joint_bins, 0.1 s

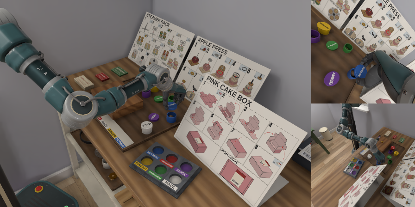R joints -1 53 10 82 51 -54 2, 490 -544 100, 0 -1 -100, 97 -25 0, 42, tips 14 15 125, 24 71 126, 5 72 126, -10 43 56, -22 42 51. Torso joints 801. Base. Camera -353 -976 812, 68 42 -60, 53 -85 1

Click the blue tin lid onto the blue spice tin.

129 127 127 127 127 129 128 70 128 135 124 128 124 126 128 124 126 128 128 128 128 128 128 128 128 128 128
